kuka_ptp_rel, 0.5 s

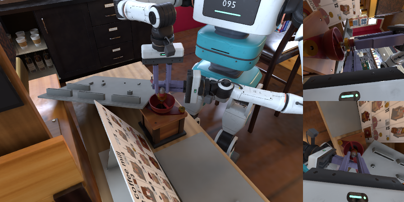R joints 89 21 -80 91 -90 100 28, 467 -67 1004, 0 0 -100, 66 -75 0, 27. L joints 33 31 -72 113 -37 -14 -13, 440 -118 980, 51 -86 -1, 0 -1 100, 4. Torso joints 386. Base. Camera 932 274 1455, -57 -48 -66, -63 78 -3

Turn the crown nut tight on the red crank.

R: PTP_REL {A1 -0.10, A2 0.10, A3 0.11, A4 0.16, A5 0.07, A6 -0.18, A7 -59.92}
L: GRIP(0.0)
